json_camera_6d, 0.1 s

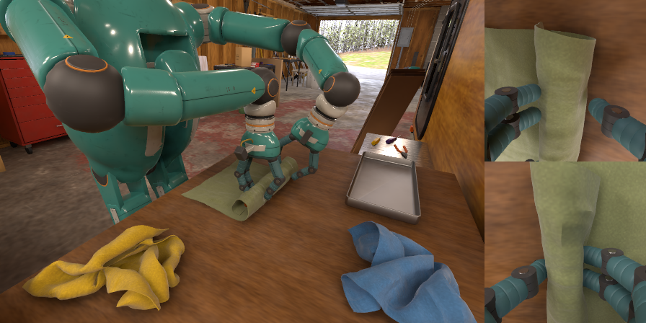R 40 69 601, 2 92 38, -85 -18 49, 23, tips 0 -21 145, 12 20 146, -12 18 146. L 117 17 681, -39 72 58, 76 61 -24, 42, tips 0 30 145, 12 -29 146, -12 -29 146. Base. Camera 1138, 3 -91 -41
{"right": {"position": [0.040, 0.069, 0.601], "rotation": [-0.523, 0.334, -0.784, -0.852, -0.185, 0.490], "gripper": 0.023, "thumb": [0.000, -0.021, 0.145], "index": [0.012, 0.020, 0.146], "middle": [-0.012, 0.018, 0.146]}, "left": {"position": [0.117, 0.017, 0.681], "rotation": [0.525, -0.339, 0.781, 0.755, 0.608, -0.244], "gripper": 0.042, "thumb": [0.000, 0.030, 0.145], "index": [0.012, -0.029, 0.146], "middle": [-0.012, -0.029, 0.146]}, "base": [0.000, 0.000, 0.000]}

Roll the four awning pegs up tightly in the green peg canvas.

{"right": {"position": [0.039, 0.070, 0.601], "rotation": [-0.522, 0.334, -0.784, -0.852, -0.186, 0.489], "gripper": 0.009, "thumb": [0.000, -0.010, 0.142], "index": [0.012, 0.011, 0.144], "middle": [-0.012, 0.011, 0.144]}, "left": {"position": [0.121, 0.018, 0.679], "rotation": [0.522, -0.340, 0.782, 0.714, 0.675, -0.183], "gripper": 0.038, "thumb": [0.000, 0.026, 0.145], "index": [0.012, -0.028, 0.146], "middle": [-0.012, -0.027, 0.146]}, "base": [0.000, 0.000, 0.000]}
